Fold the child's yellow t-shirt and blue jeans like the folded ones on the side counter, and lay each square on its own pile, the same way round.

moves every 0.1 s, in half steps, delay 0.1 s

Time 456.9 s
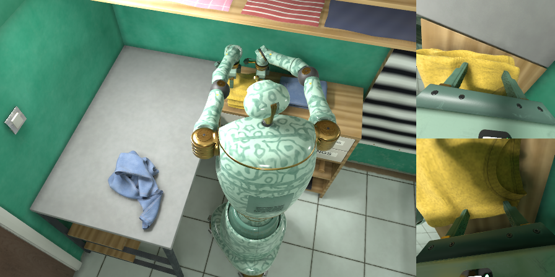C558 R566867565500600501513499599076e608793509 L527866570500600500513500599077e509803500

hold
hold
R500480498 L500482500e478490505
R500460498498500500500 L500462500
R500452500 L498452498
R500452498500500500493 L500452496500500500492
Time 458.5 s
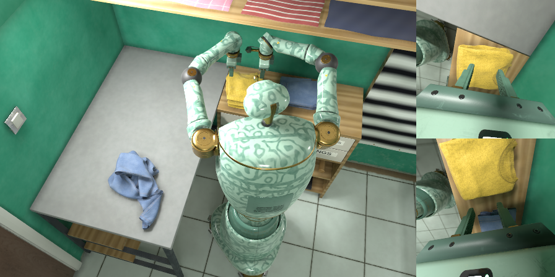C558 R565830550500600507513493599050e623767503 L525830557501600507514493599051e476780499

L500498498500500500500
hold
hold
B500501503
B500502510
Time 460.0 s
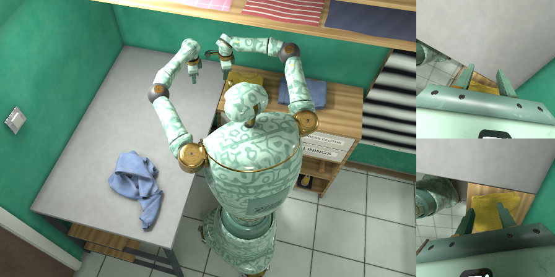C558 R507830546498600506481494598050e571767521 L466830540499600507481493598051e435779466

R500498498 B502520578
B502520581
B503520582
B503521582
B503521582
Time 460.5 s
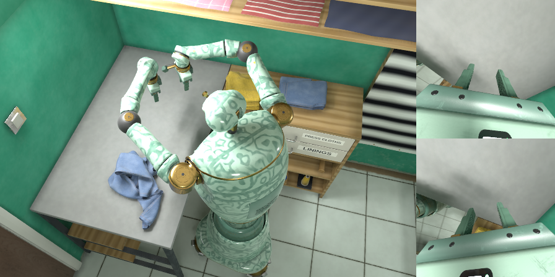C558 R450830523496600505450494586050e524767521 L414830503496600506450493586051e411779428

B503520580
B503520579
B503519576
B502518572
B502517567
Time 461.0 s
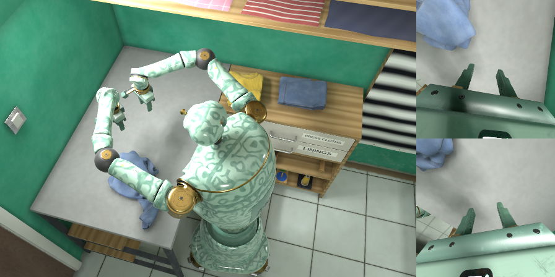C558 R413830492495600504429494570050e481767508 L383830463495600505429493570051e400780386

B503516563
B503514556
B502513550
B502511542
B501509535
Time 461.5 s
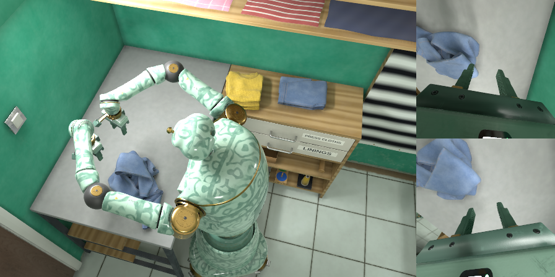C558 R390830460494600503415494553050e454767491 L367830426494600504416493553051e399780355

B501506528
B501505520
B501503511
hold
hold
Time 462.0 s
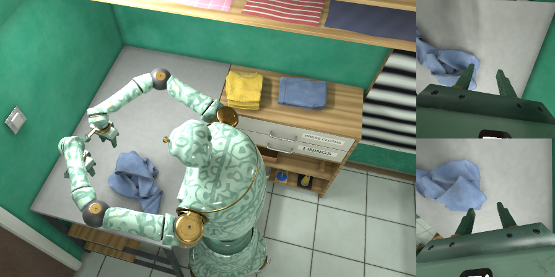C558 R383830447494600503411493546050e447767485 L363830411494600503412493546051e401780346

hold
hold
hold
R512498501500486500500 L517498489500496500500
R522496503500472500500 L531498481500490498500
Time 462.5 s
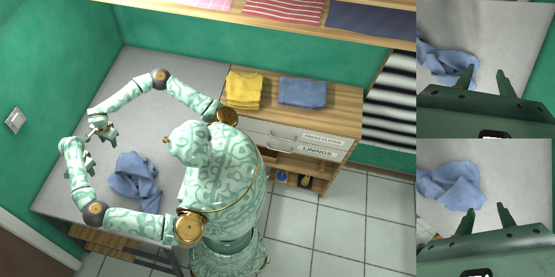C558 R383830448494600503411494545050e447766486 L363830411494600503412493546051e400779345

R526492503502468498500 L535498476500488498500
R524494503502468498503 L535498476500488498503
R524496503500468498500 L535498478498490498500
R526496505500468498500 L535500478498490498500
R526494505500468498500 L535500478500490498500
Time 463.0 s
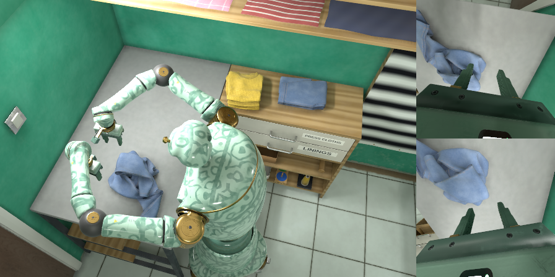C558 R390829449495600501401495516053e451765491 L373829405494600502407494537054e401776335

R524494503500468500500 L535498476500488498500
R524494503502468500500 L535498476498488498500
R526496503502468498503 L535498478498490498500
R526496503500468498500 L535498478500490498500
R524496503500468498500 L535498478500488498503
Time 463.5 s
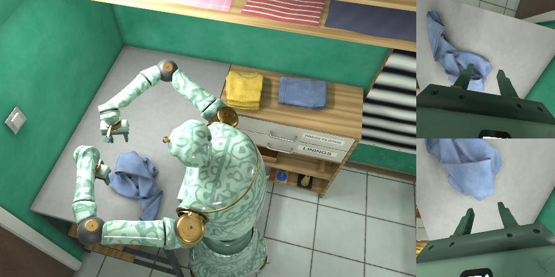C558 R397828450495600500402496483056e455763495 L383829398495600502403495526054e402773327

R524494505500468498500 L535498476500488496500
R526496503502468498500 L535498476498488496500
R526496503502468498500 L535500476498490498500
R524496505500468498500 L535500478500490498500
R524494505500468498500 L535498478500488498500
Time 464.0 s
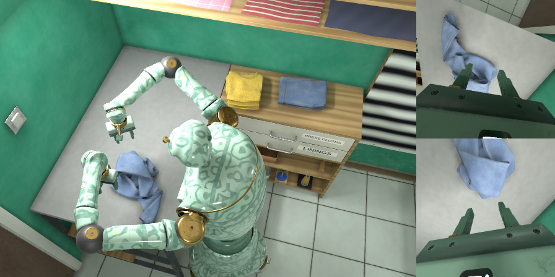C558 R403827451497600500410497456056e459762499 L391830393497600501401497516057e404770320

R526494503500468498503 L535498478498488498500
R526496503502468498500 L535498478498490498500
R524496503502468498500 L535498476500490498503
R524496503500468498500 L535500476500488498500
R526496503500468498500 L535498478498488498500
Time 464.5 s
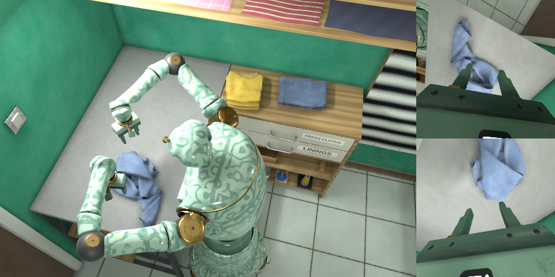C558 R409826452498600500428499431059e462761502 L401829387498600501400498505060e406768314

R526494505502468498500 L535498478498490498500
R524494505502470498500 L535498478500490498500
R524496503500468498500 L535500476500488498500
R524496503500470500500 L531500477498490498500
R516498503500482500500 L521498487498494498500
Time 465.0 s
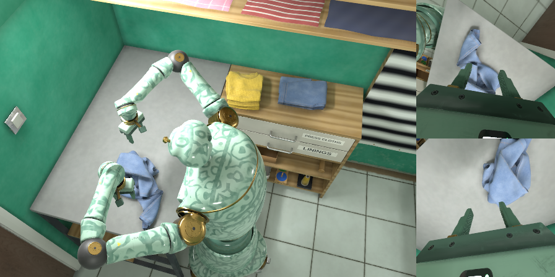C558 R416825453500600500452500412059e466760505 L410829380499600500400499495060e409765308

hold
hold
R500498500
R502500498500502500500 L502502500502502500500
R501512480500514500500 L502510498506508498500
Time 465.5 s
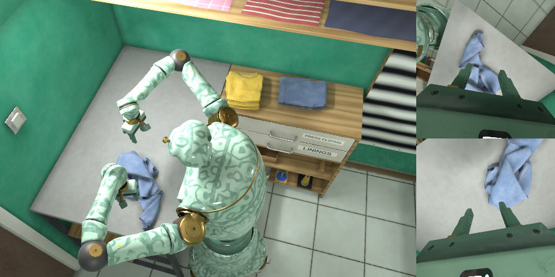C558 R417824453500600500456500410059e467760505 L412829379500600500400500493060e409765308

R502524462500526500500 L502522494512514497500
R500530454500530500500 L502528490514518497500
R502530454500532500500 L502528492514518497497
R504530456500532500500 L504526494514518497500
R502528456498532500500 L504526492514518497500
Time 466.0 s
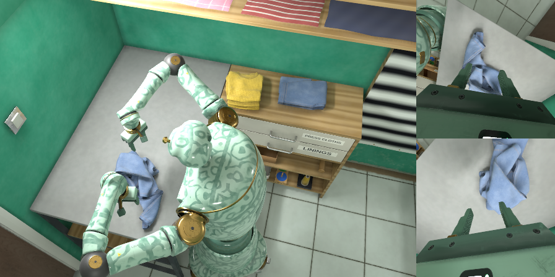C558 R417831443500600500435500424059e458763499 L412836378504599511400503508060e409776299

R502528454498532500500 L504526492514516497500
R502530454500532500497 L504526492514516497500
R502530454500532500497e470510467 L504526492514518497500
R502530456498532500500 L504526492514518497500
R502530456498532500500 L504526492512518497500
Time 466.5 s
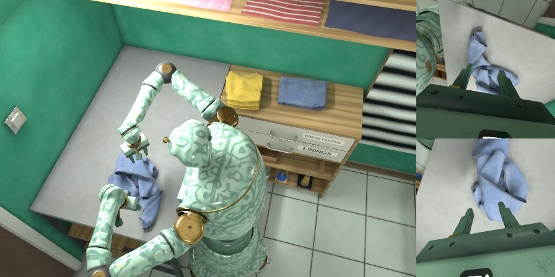C558 R417840431500600500415500447056e450767491 L413843376510597522403504525057e412786291

R502530456500532500500 L504526492512518495497
R502528454500532502500 L504526492514518495500
R502528454500532502500 L504526492514518497500
R502530454498532500500 L506526492514518497500
R502530456498532500500 L504526492514516497500
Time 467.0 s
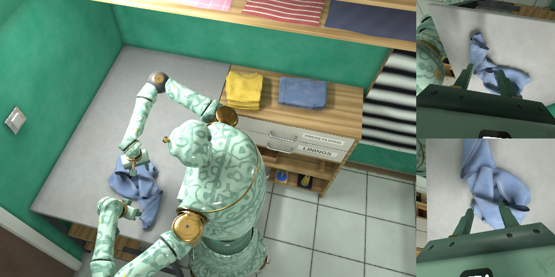C558 R418848419500600500403500475056e443773482 L414851374519593532409504542054e417795285

R502530456500532500500 L504526492514516497500
R502528454500532500497 L504526490514518497497
R502528454498532500497 L506526490514518497500
R502528458498530500500 L504524492512516497500
R503518474500518500500 L504514496508510498500
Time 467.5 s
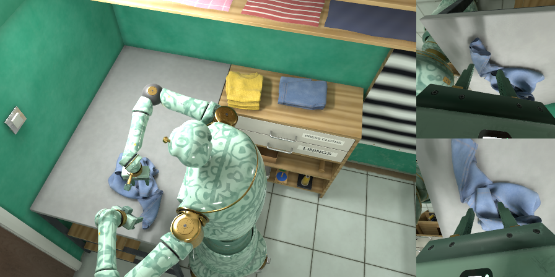C558 R418857405501600500400501508053e437780471 L415859371528587540418500557051e420800281

hold
L500498500500500500500
hold
hold
hold
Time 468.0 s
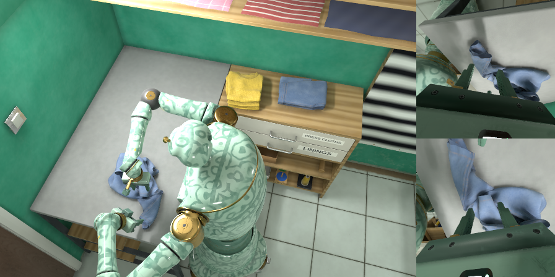C558 R418858404500600500401500510053e437780470 L415860371529586541419500559051e421801280

hold
R500514502 L506516508492500490500
R500528502500502502500 L507532514483500477500
R500534502 L505540518479502473500e453506556
R500534500 L505538516481500477500e459508556
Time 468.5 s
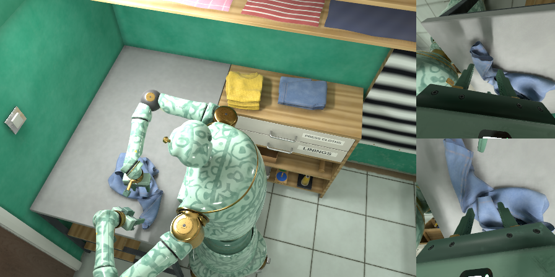C558 R418863405500600500401500511053e436783470 L416865373541585532420516558051e414802288

R502530500 L507532512489500485500
R502524500 L510526506496500494497
R500522500 L508522504500500500497
R500524500 L508524506
R502524500 L506524506
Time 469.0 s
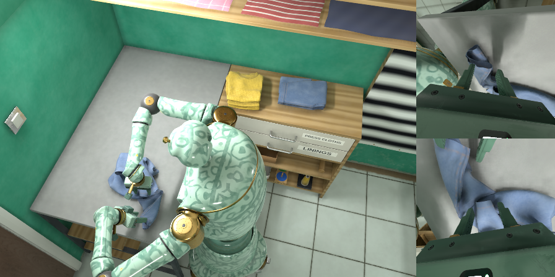C558 R418870405500600500401500511053e435788469 L418873376547584528422525557048e411806294

R502522498 L506522506
R500512500 L504514504
hold
hold
R502500500500500500490 L502500500500500500491
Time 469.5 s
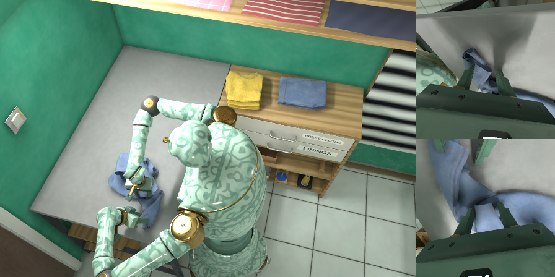C558 R418873405500600500401500511053e435790469 L418876377546584528422524557048e411808295

hold
hold
R502498498500500500497
hold
hold
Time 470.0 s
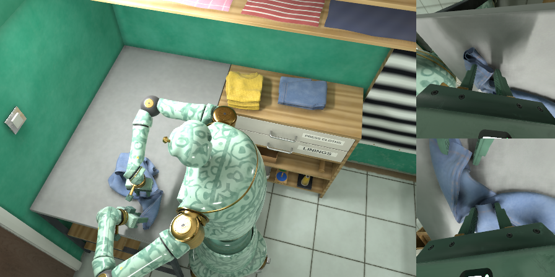C558 R418873404500600500401500511040e435790469 L419876377547584528422524557039e411808295

R500500500500500500490 L500498500500500500491
R500500500500500500490
L502500500
R502498500
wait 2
R502500500500500500490 L500500500500500500490
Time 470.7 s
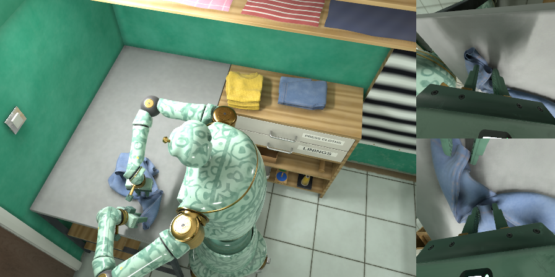C558 R418873404500600500401500511030e435790469 L419876377547584528422525557030e411808295

R502500500500500500490
hold
hold
R500498500500500500490 L502498500500500500490
hold
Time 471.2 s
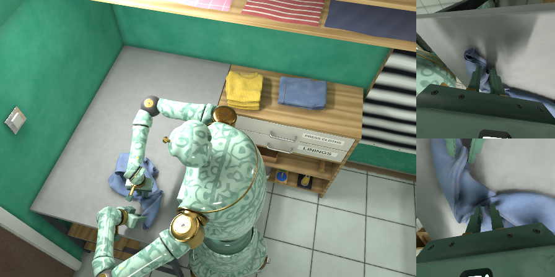C558 R418873404500600500401500511010e435790469 L419877377547584528422525557009e411808295

hold
R502500500 L500500500
R502500500500500500495 L500500500500500500495
R502500500500500500495 L502500500500500500495
hold
hold
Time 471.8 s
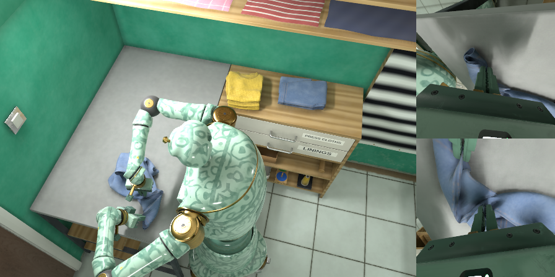C558 R418874404500600500401500511006e435790469 L419877377547584528422525557003e411808295

L500498500
R500498500500500500490 L500498500500500500490
hold
hold
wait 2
R503476512 L498478504498498508500
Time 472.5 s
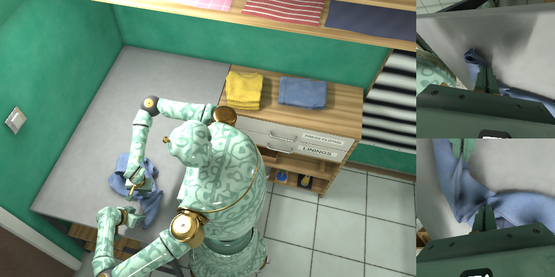C558 R418873404500600500401500511003e435790469 L419876377547584528422525557003e411808295

R507450524 L494456508495496514500
R507440528 L492446510493494516500
R507440528 L492446510493494516500
R507442528 L492448510495494516500
R507442528 L492448510495496514500
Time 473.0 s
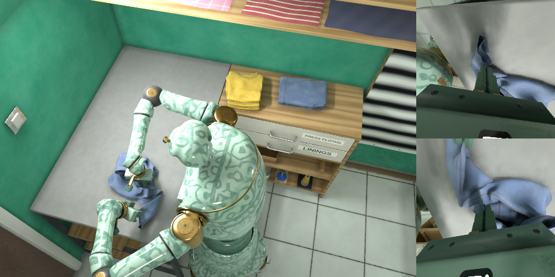C558 R420859412500600500401500511003e439780477 L416863379533591526416516552003e409799295

R504446540 L489448518493496514500
R502452552502502500500 L485450527493494514500
R501454558500504500500 L482450533493494514500
R501454558500506498500 L485450531493494514500
R501454556 L485450531493494514500e488446541
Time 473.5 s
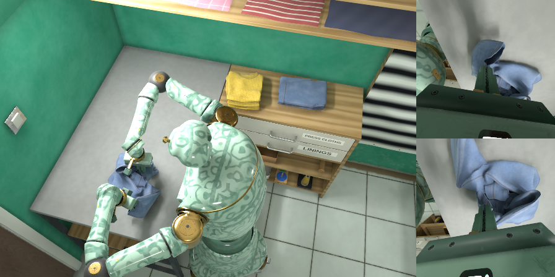C558 R420845425500600499401500513003e447771490 L412849386520596521412508547003e406789303

R499454556502504500500 L483448531493494512500e490446544
R501454558502506500500 L485448529493494512500e492456544
R501454558 L485450529493494514500e494458542
R499454556500504500500 L483450531493494514500e498452544
R501454558500506500500 L485450531491494512500
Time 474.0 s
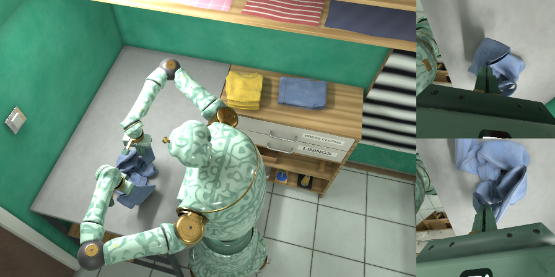C558 R420833441500600500401500517003e459765501 L407836394507599515409500542003e404775314

R499456562502506500500 L486450535494494510500
R497460564502504500500 L488456539494494506500
R495460568500504500500 L488456541494492502500
R497460570500506500500 L488456541494492502500
R497460568502506500500 L490456542494492502500
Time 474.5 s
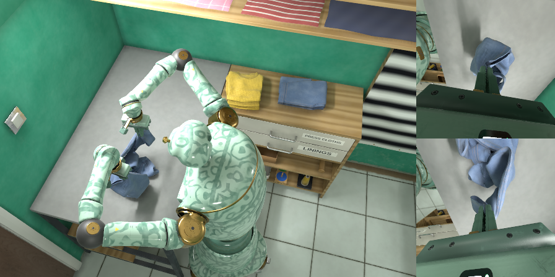C558 R419822459500600499402500522003e471761509 L404823405502600509407499536003e405764328

R497458566502504500500 L490456542492492502500
R497460566502504500500 L488456539492494504500
R497460568502504500500 L488456541494494504500
R497460568502506500500 L490456542494492502500
R495462562 L490458538494492502500
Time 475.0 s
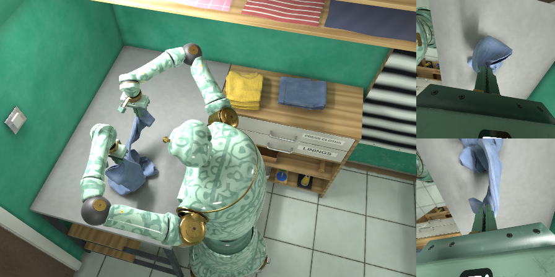C558 R418811477500600500403500526003e481759513 L400811416500600502404500529003e409756344

R498476538 L495474524
R499492512500502500500
L500498498
hold
R502498500
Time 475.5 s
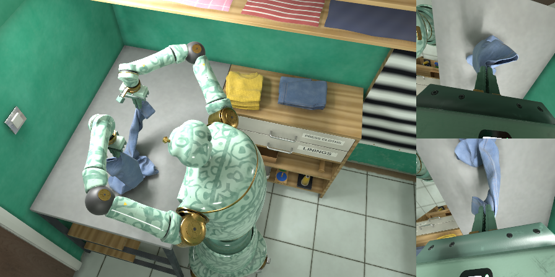C558 R417808482500600500404500527003e482758514 L400808419500600500404500528003e411755348

hold
hold
hold
hold
hold
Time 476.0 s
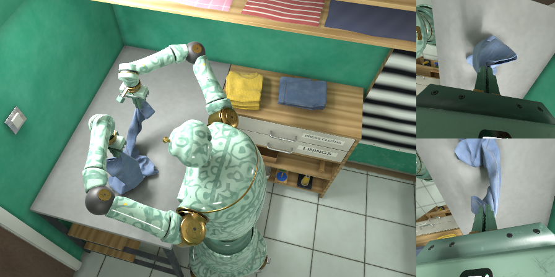C558 R417808482500600500404500527003e482758514 L400808419500600500404500528003e411755348

hold
hold
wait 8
R487490473 L487490477
R472482447 L472482453
R467478432 L467480440
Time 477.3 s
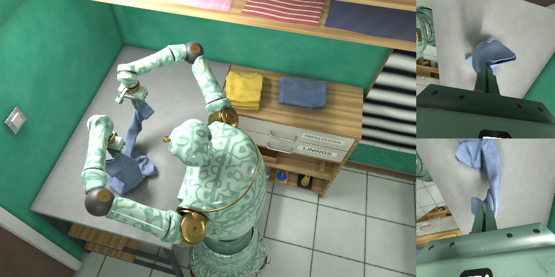C558 R414806477500600500404500528003e478756510 L397806415499600500404499528003e410754343

R469480433 L469480442
R469480438 L470478447498500500500
R473482445 L472480453
R482488463 L481488469
R495494486
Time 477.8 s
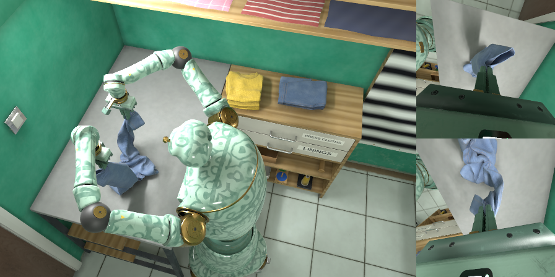C558 R406802462500600500404500528003e467753500 L389802401500600500404500528003e410754333

hold
L504498502
hold
hold
L500498498
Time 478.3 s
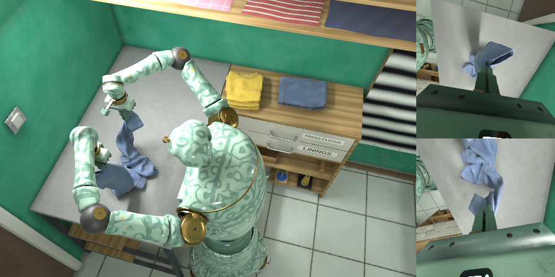C558 R406802461500600500404500528003e467753500 L389802401500600500404500528003e410754333

L502498498
R500498498 L502498498
R500498498
hold
hold
R502496500
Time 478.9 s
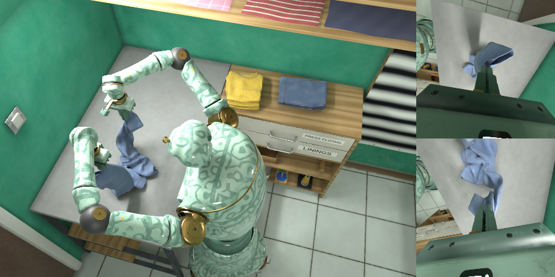C558 R406802461500600500404500528003e467753500 L389802401500600500404500528003e410754333

R502492500e504488496 L502492498
R502486498e504482494 L502484498
R504478498e504480494 L504478498e506482502
R504472498502500500500e504478496 L504474500e506478502
R502468500e504470494 L502466500e506474502
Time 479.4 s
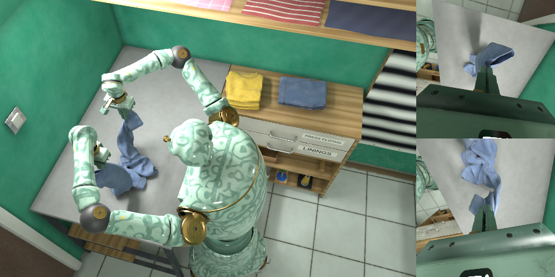C558 R407798461500600500404500528003e468748499 L389798401500600500404500528003e411750333

R502462498e506464492 L502460500e508468502
R502456498e506460492 L502456498e510464504
R502448500500500502500e508454490 L502450500e512458505
R502444500e509452488 L502444500e514456505
R502450500e507458488 L502450500e512460505
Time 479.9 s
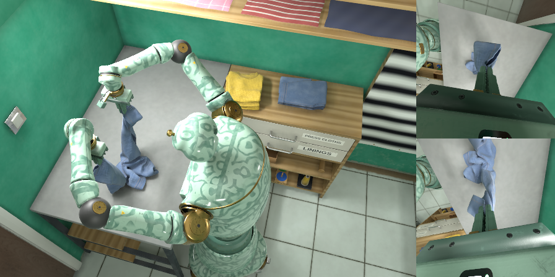C558 R407786461499600500404499527003e470737496 L389786401500600500404500528003e414740334

R500456500e504460490 L500456500e510464504
R500460500e504462490 L500460500e508464502
R502460500e504460492 L502458500e508464502
R504458498e504460492 L502458500e508462502
R502456498e504458490 L502456500e508462502
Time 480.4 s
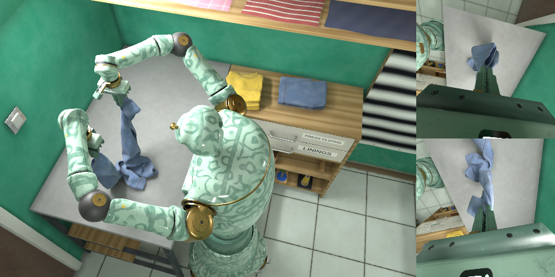C558 R407774461499600500404499527003e472726494 L390774401500600500404500528003e416730335

R500458500e502460490 L502460498e508464502
R500460500e502462492 L500462498e506466502
R500462500e502462494 L500462500e506466502
R502458500e502460492 L502456500e508460502
R502458500e502460492 L502458500e508462502
